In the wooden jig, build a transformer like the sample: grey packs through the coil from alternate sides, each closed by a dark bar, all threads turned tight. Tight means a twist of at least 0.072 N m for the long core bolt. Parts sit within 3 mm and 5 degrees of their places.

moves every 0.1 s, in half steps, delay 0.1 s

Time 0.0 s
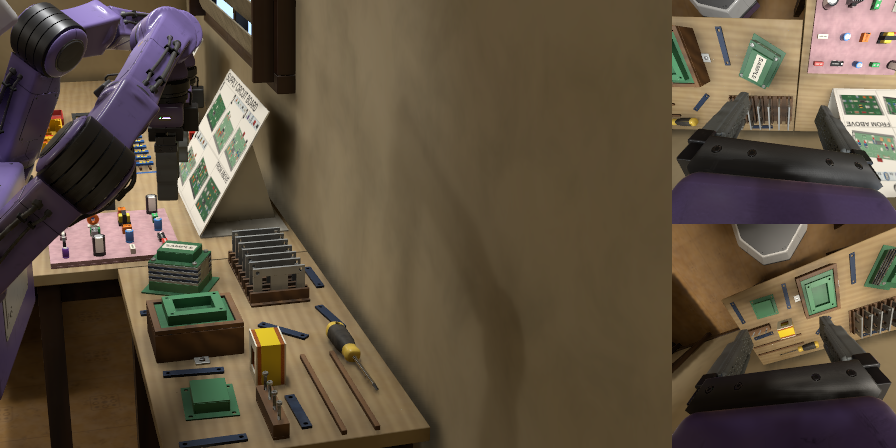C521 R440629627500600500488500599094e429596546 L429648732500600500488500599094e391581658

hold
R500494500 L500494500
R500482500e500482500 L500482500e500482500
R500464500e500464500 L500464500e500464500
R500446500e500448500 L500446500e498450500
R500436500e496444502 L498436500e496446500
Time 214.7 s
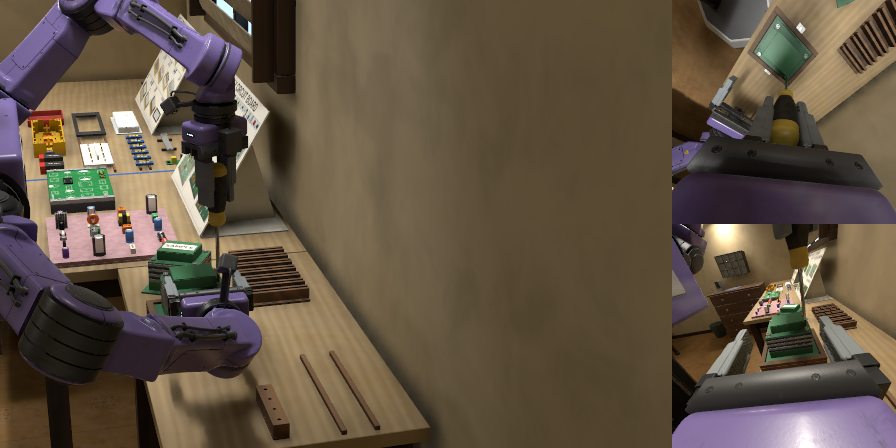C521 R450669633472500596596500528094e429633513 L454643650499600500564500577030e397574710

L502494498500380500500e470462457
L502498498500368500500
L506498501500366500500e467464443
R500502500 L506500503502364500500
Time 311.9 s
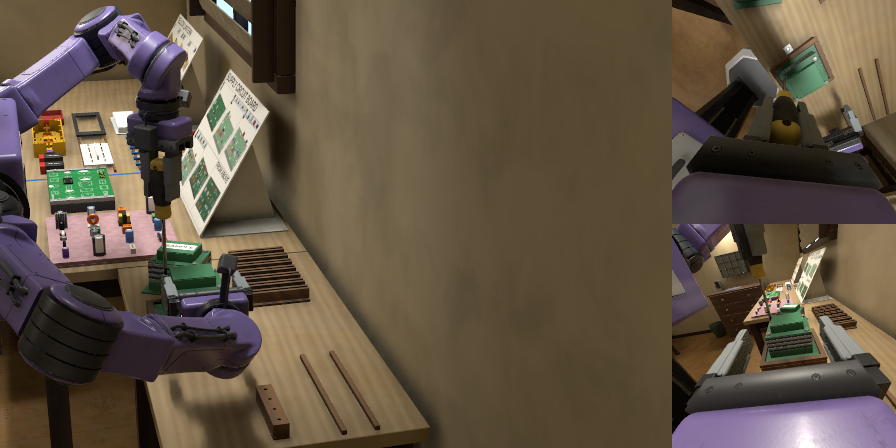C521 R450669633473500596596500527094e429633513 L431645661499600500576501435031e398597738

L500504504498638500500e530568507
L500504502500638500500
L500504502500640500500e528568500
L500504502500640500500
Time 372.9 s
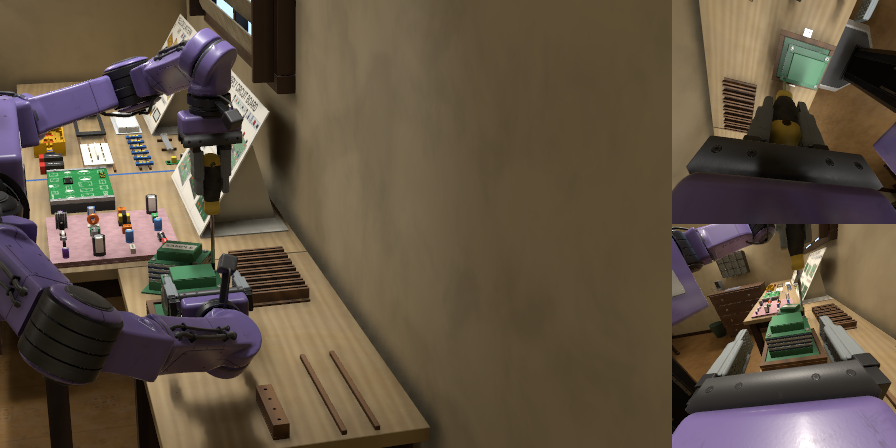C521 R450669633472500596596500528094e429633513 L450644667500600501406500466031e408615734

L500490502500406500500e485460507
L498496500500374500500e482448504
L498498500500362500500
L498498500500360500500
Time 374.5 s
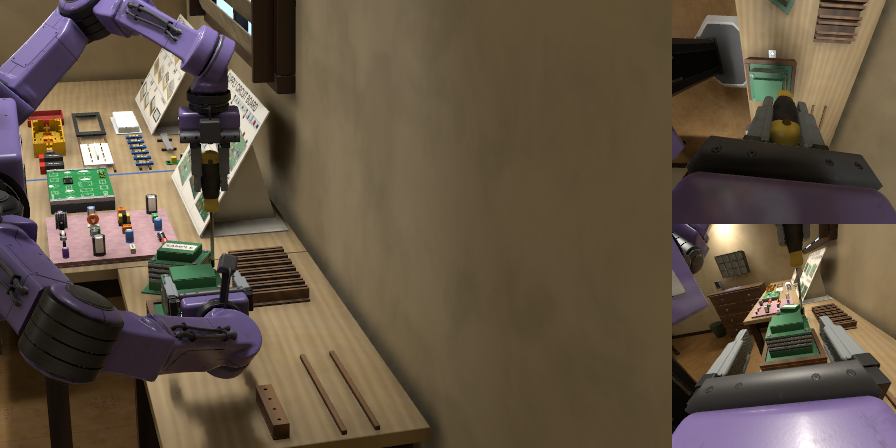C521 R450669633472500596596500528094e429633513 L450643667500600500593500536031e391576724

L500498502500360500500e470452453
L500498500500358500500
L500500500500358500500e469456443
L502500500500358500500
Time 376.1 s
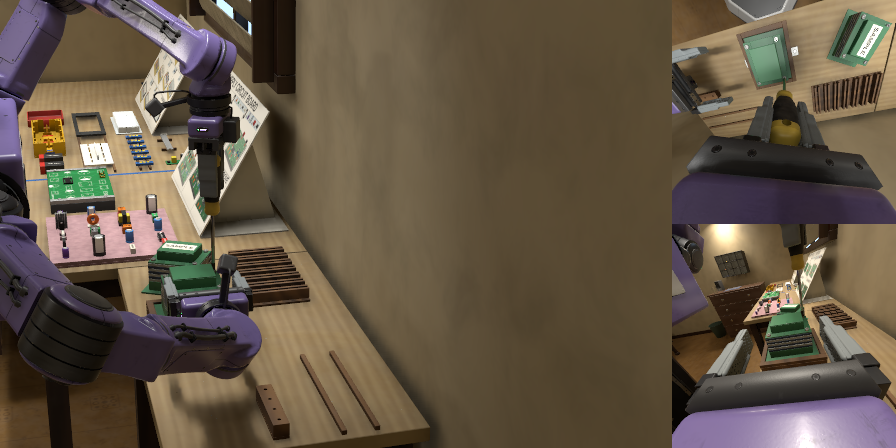C521 R450669633473500596596500527094e429633513 L451644666501600500533499594031e387570717

L498504502500638502500
L498504502500638502500e534556549
L498504502500638502500
L498504504500638502500
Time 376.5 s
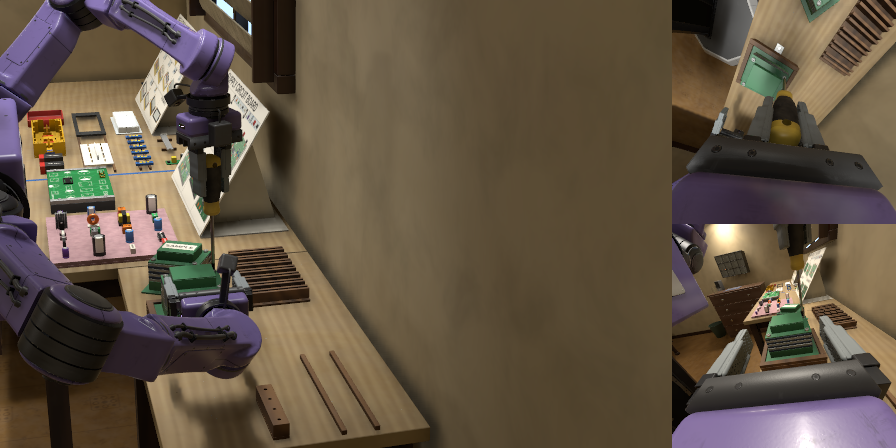C521 R450669633473500596596500527094e429633513 L450644666500600500592499540031e392579726

L500504504500638502500e531560537
L500504504500638500500
L500504504500638500500
L500504504500638500500e526562526
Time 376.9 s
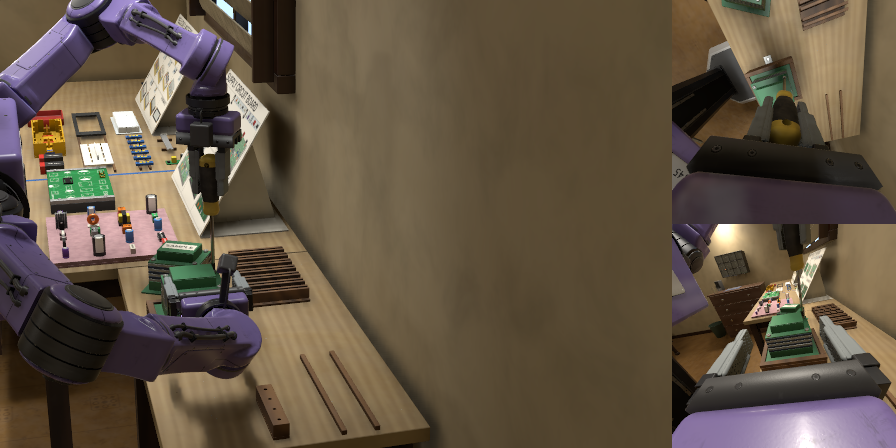C521 R450669633473500596596500527094e429633513 L450644666500600500591500459031e397588731

L500504504500638500500
L502504504500638502500
L502504504500638502500e525562514
L502504504500638502500
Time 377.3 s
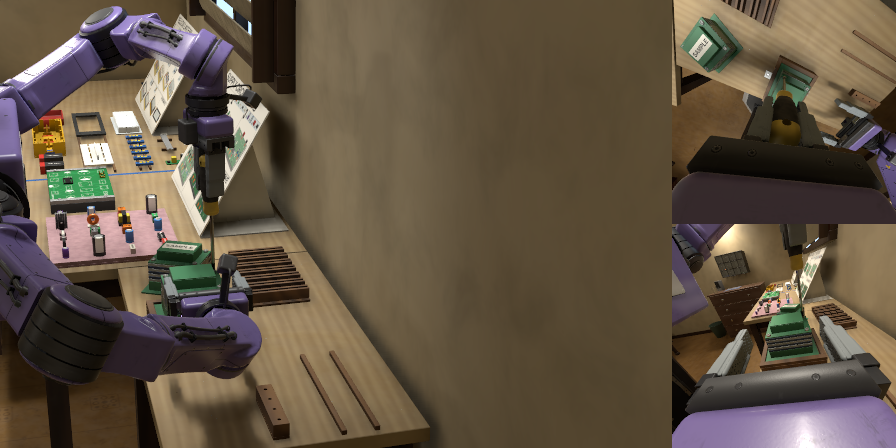C521 R450669633473500596596500527094e429633513 L450644667500600501532501405031e401597734

L502504504498638500500
L502504504498638500500e521564508
L502504504498638500500
L502504502500638500500e524568498
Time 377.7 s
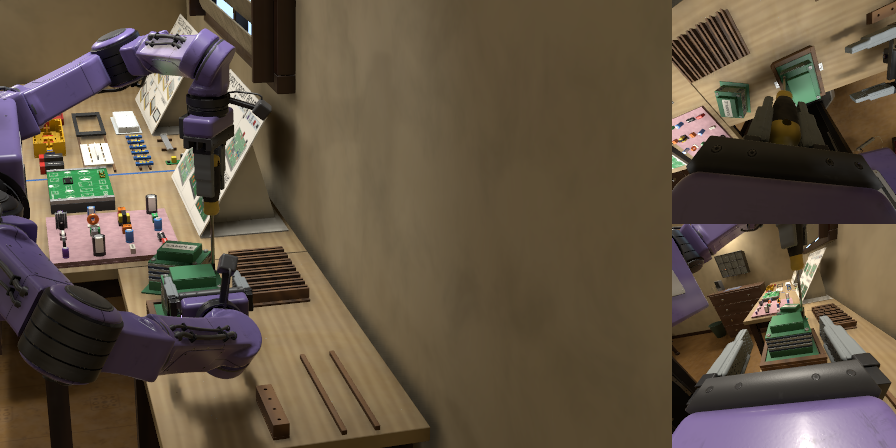C521 R450669633473500596596500527094e429633513 L450644667500600500451501413031e405608735

L502504502500630502500
L502504502500592500500
L502504502498548500500
hold
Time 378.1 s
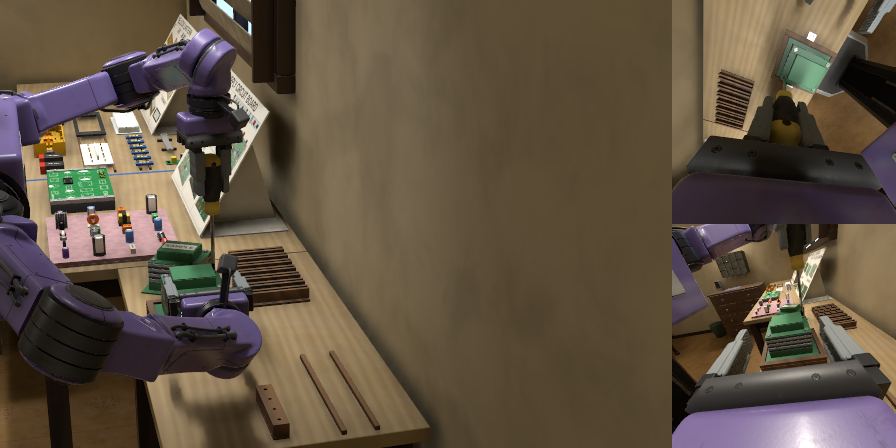C521 R450669633473500596596500527094e429633513 L450644667500600501407500463031e408615735

hold
hold
L502496500
L502488500500494502500
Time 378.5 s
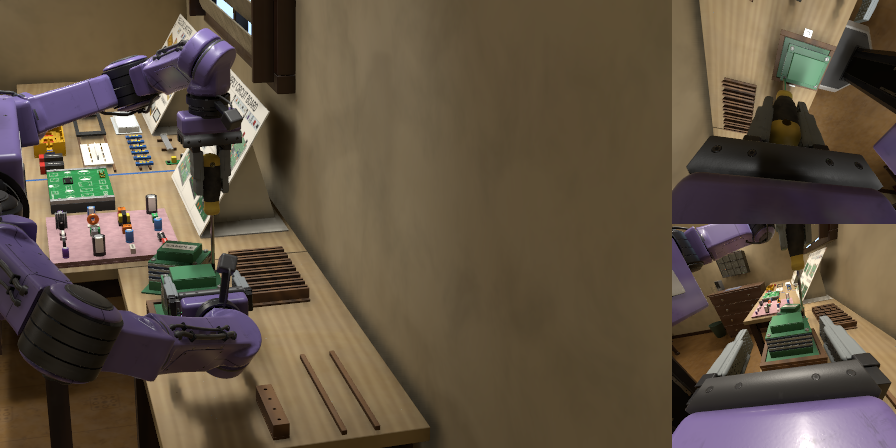C521 R450669633472500596596500528094e429633513 L450644667500600500406500466031e408615735

L500488500500454500500
L498490500500406500500e486456503
L498496502500374498500e479448506
L498498502500362500500
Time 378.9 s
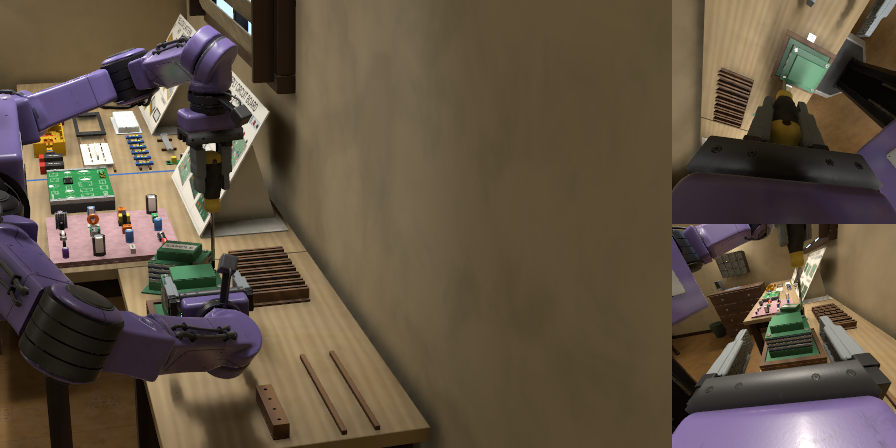C521 R450669633472500596596500528094e429633513 L450643667500600500423500436031e406609735

L500498500500360500500
L498498500500358500500e474442498
L498498498500358498500
L498498498500358498500
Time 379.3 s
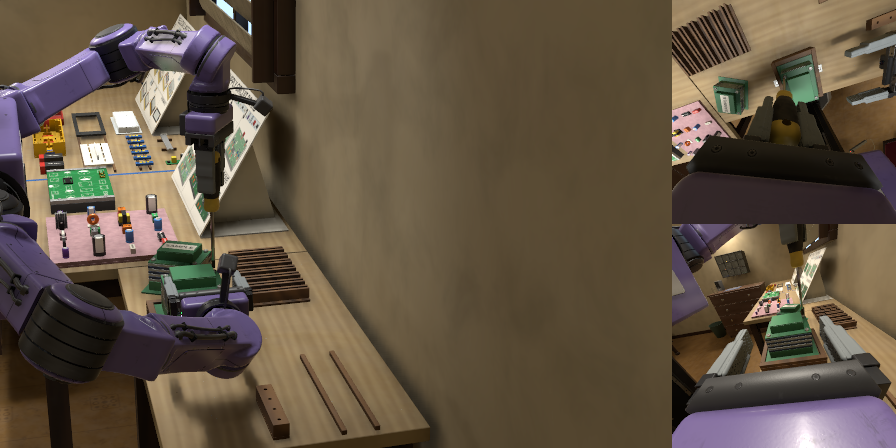C521 R450669633472500596596500528094e429633513 L450643667500600500498500400031e401598734

L500498498500358500500e475442484
L500498500500358500500
L500500500500358500500e476448480
L500498498500358500500
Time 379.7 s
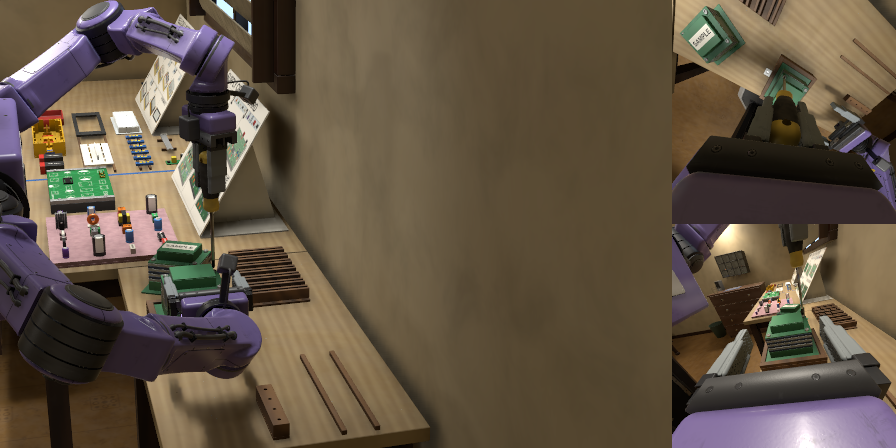C521 R450669633472500596596500528094e429633513 L450643667500600500575500434031e396588731

L500498498500360500500
L502498498500360500500e471444465
L502498500500358500500
L502498500500358500500e471450459
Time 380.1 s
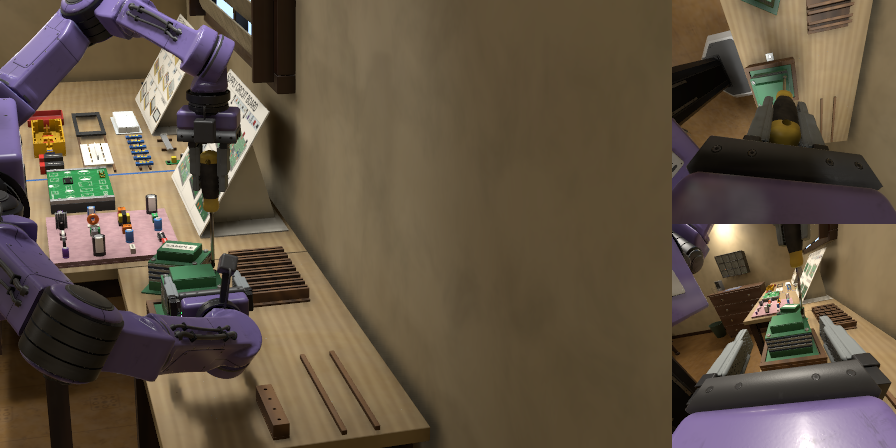C521 R450669633472500596596500528094e429633513 L450643666500600500599500514031e391578725

L502498500500358500500
L502500500500358500500
L502500502500358500500e469452443
L502498502500358500500
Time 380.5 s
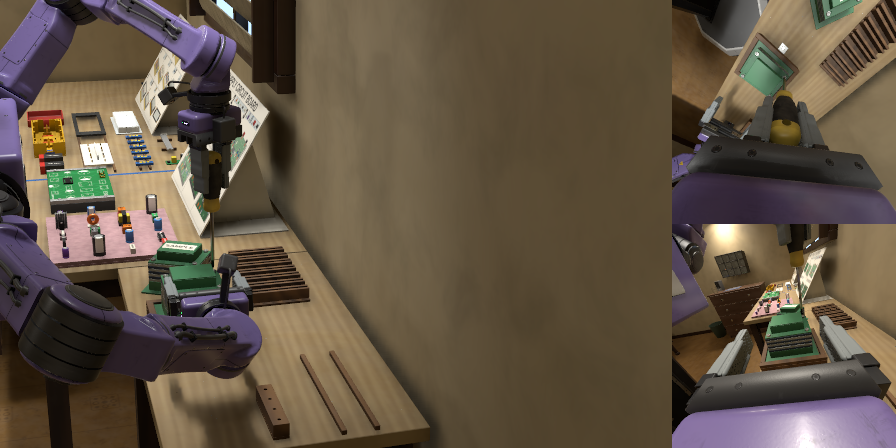C521 R450669633472500596596500528094e429633513 L451643667500600500553500585031e386569716

L500500502500360500500e469460437
L500502502500366500500
L500508502500406500500
L500512500
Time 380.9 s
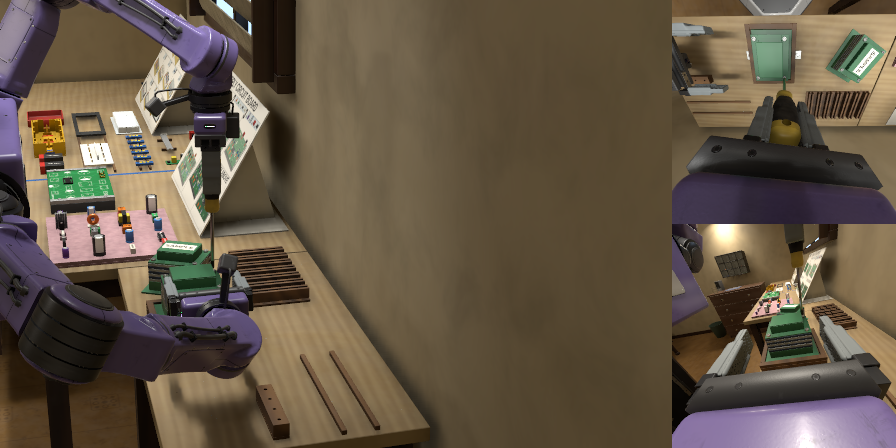C521 R450669633472500596596500528094e429633513 L451643667500600500473500596031e381562706

hold
L500508500500502500500
L500504500500524500500e510510519
L498504500500550500500
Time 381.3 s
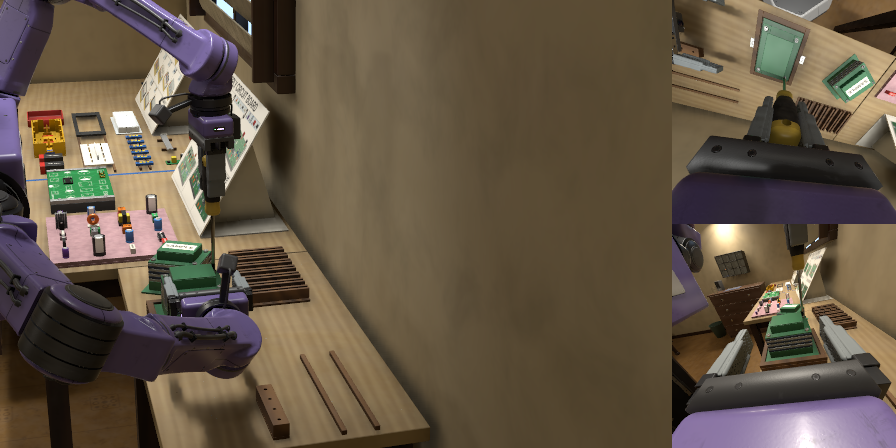C521 R450669633472500596596500528094e429633513 L451644667500600500462500593031e381562705

L498504500500586502500
L498504500500612502500
L498504500500630502500e535542563
L498504500500636502500
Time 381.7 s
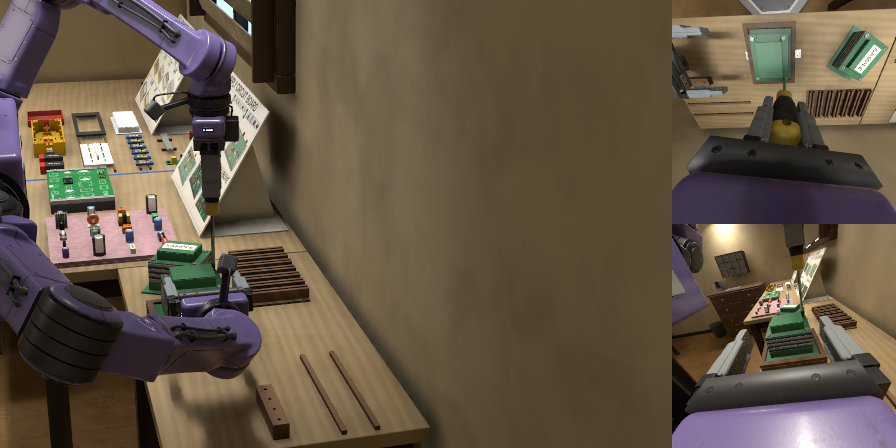C521 R450669633473500596596500527094e429633513 L451644666501600500513499599031e385567713

L498504502500638502500
L498504502500638502500e535554557
L498504502500638502500
L500504504500638502500
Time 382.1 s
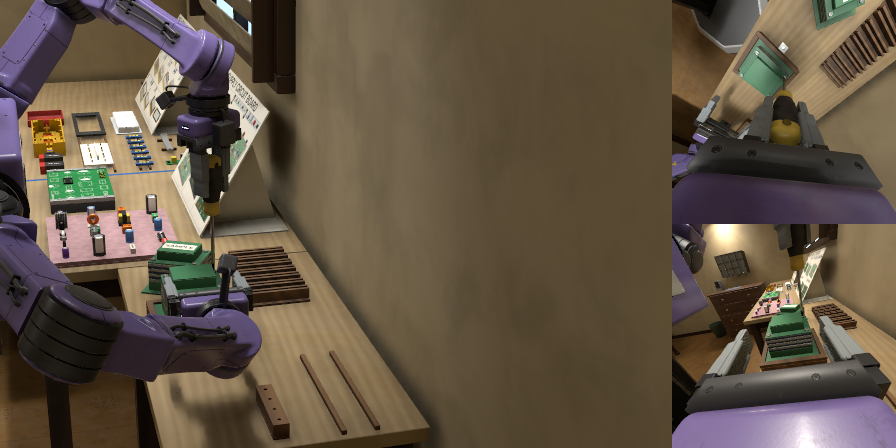C521 R450669633473500596596500527094e429633513 L450644666501600500581499558031e390575723

L500504504500640502500e532560543
L500504504500640502500
L500504504500638500500
L500504504500638500500e527560530
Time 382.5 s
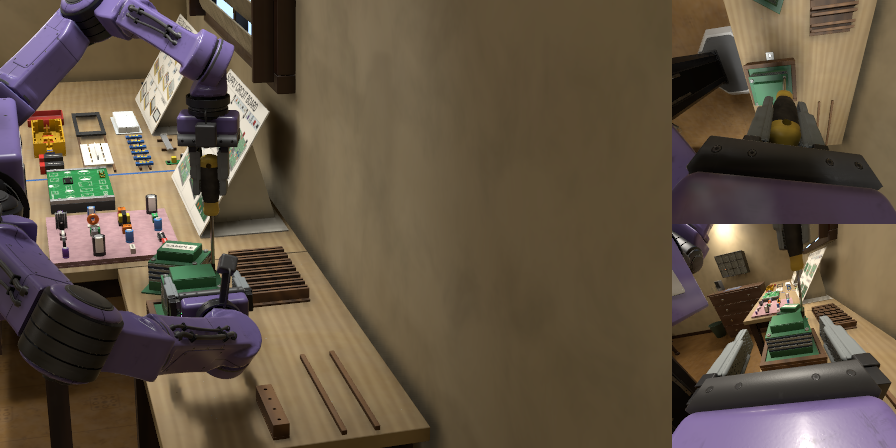C521 R450669633473500596596500527094e429633513 L450645666500600500599500489031e394582728

L500504504500638500500
L500504504500638500500
L502504504500638502500e526562520
L502504504500638500500
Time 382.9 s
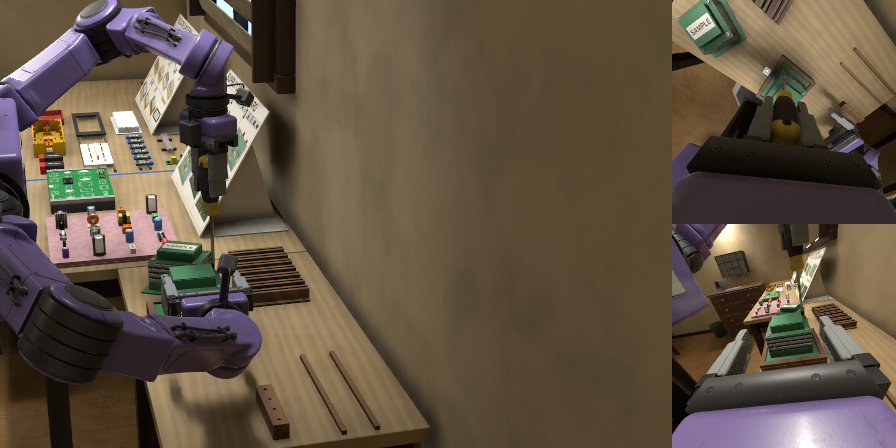C521 R450669633473500596596500527094e429633513 L450645667500600501550500414031e399594733

L502504504500638502500
L502504504498638500500e523566512
L502504504498638500500
L502504504498638500500
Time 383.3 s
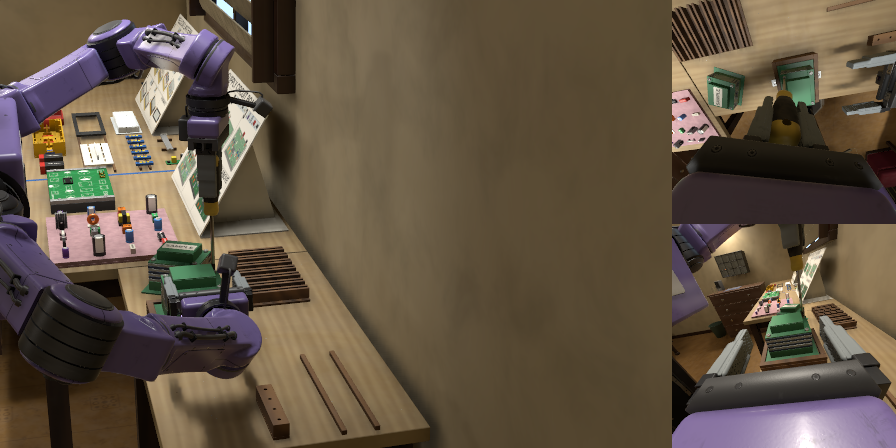C521 R450669633473500596596500527094e429633513 L450645667500600501470501404031e404604735

L504504502500638502500e522564500
L502504502500630500500
L502504502500592500500
L502504502498548500500
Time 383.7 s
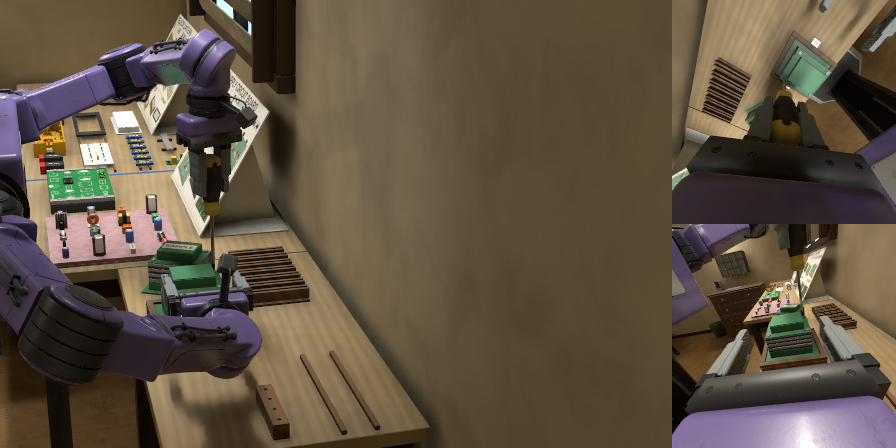C521 R450669633473500596596500527094e429633513 L450645667500600501411501454031e407613735

hold
hold
hold
L502496500
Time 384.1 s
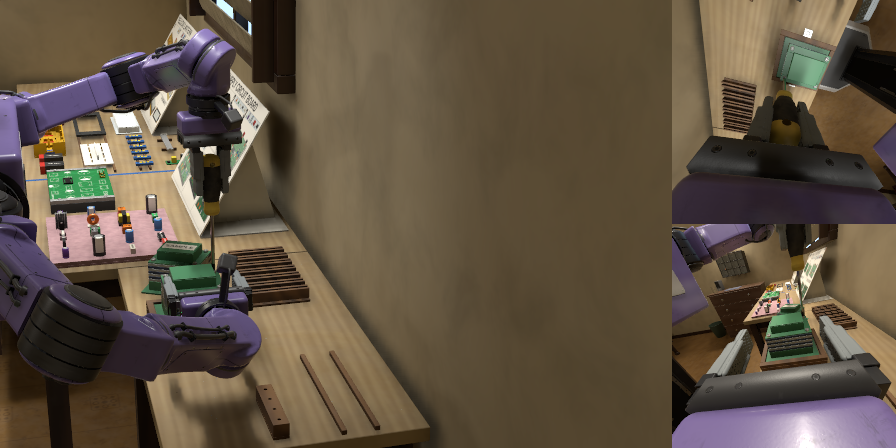C521 R450669633473500596596500527094e429633513 L450645667500600500406501466031e407614735

L502488500500494500500
L500488502498454500500
L498490502500406500500e486458503
L498496500500374500500e480448504
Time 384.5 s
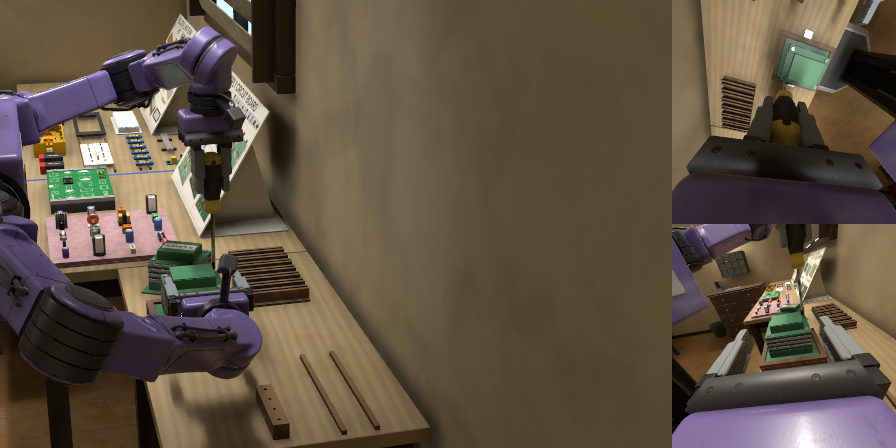C521 R450669633472500596596500528094e429633513 L451643667500600500412500452031e406610735

L498498500500362500500
L500498500500360500500e476440498
L498498500500358500500
L498498500500358500500e475442492
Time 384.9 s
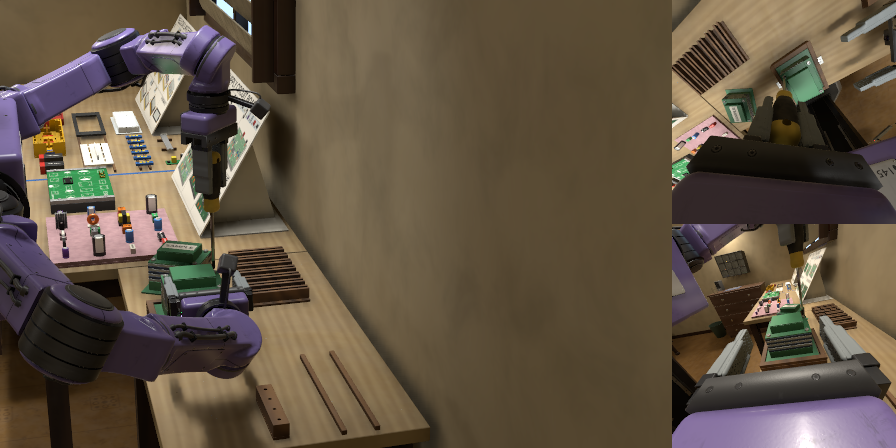C521 R450669633472500596596500528094e429633513 L450643667500600500476500403031e402600735

L498498498500358498500
L500498498500358498500e475444484
L500498498500358500500
L500498498500358500500
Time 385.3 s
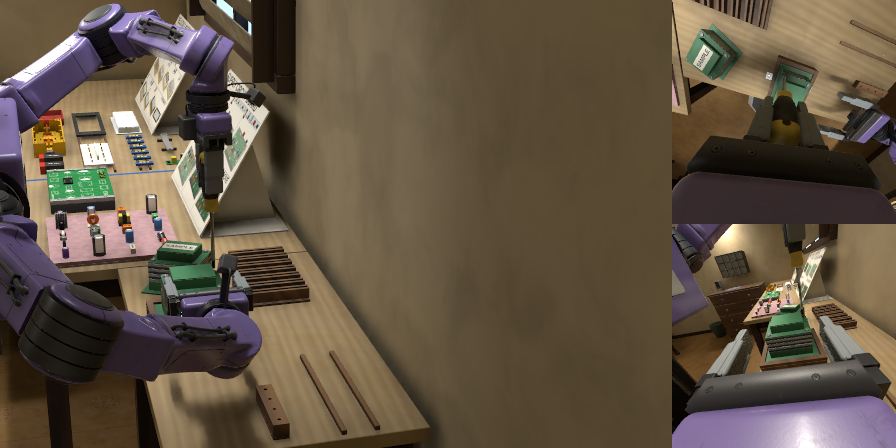C521 R450669633472500596596500528094e430633513 L450643667500600500559500419031e397589732

L500498500500358500500e472444472
L502498498500360500500
L502498500500360500500e473450466
L502500500500358500500
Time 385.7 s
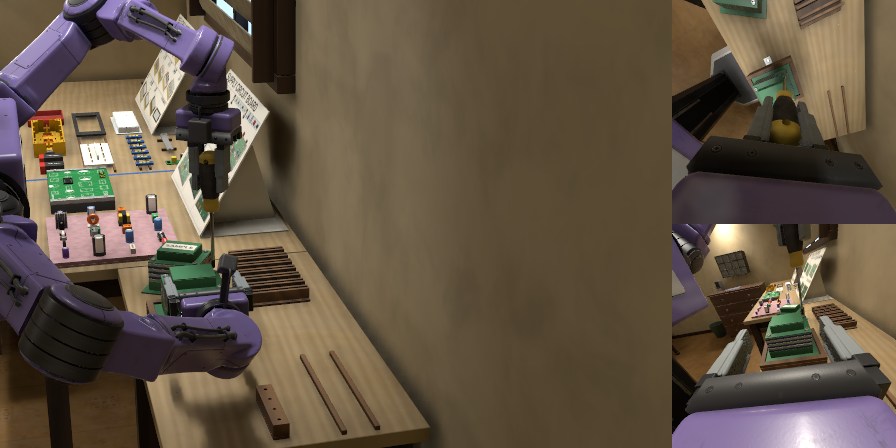C521 R450669633472500596596500528094e429633513 L450643667500600500600500493031e392579727

L502500500500358500500
L500498500500358500500e470448451
L502498500500358500500
L502498500500358500500
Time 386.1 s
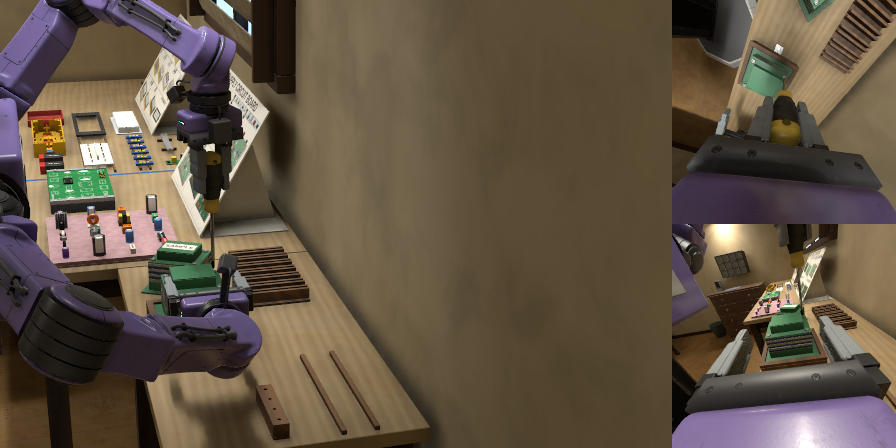C521 R450669633472500596596500528094e429633513 L451643667500600500570500571031e387570718

L502500502500360500500e469458437
L500500502500360500500
L500502502500366500500e473468437
L500508502500406500500
